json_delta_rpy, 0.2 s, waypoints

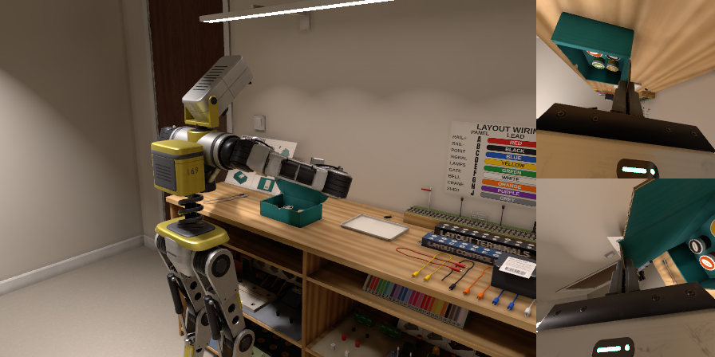R 513 -120 223, 64 75 -18, -26 0 -96, 2. L 545 102 144, 2 -72 -70, 100 1 2, 2. Base. Camera -823 -1177 647, 69 68 -26, 70 -71 -1

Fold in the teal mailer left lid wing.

{"right": {"position": {"x": -0.6, "y": 0.0, "z": -5.4}, "rotation": {"roll": 0.0, "pitch": -9.7, "yaw": 0.0}, "grip": 0.00}, "left": {"position": {"x": -0.3, "y": 0.0, "z": 0.3}, "rotation": {"roll": -0.1, "pitch": 0.4, "yaw": 0.0}, "grip": 0.00}}
